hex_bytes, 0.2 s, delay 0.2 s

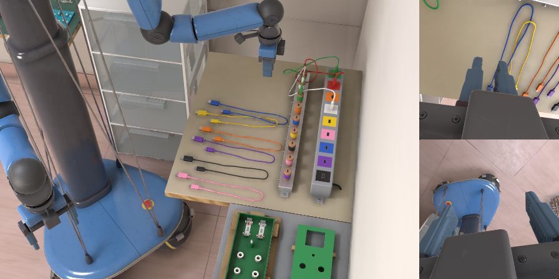R -406 1166 674, 0 100 0, -79 0 -62, 94. L 140 1231 1265, 2 100 1, -20 1 -98, 20. Base. Camera 1387, -3 78 63, 100 3 0

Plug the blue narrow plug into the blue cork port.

8008008008008008000006F68FD9887FA63E7F5CA0800800800
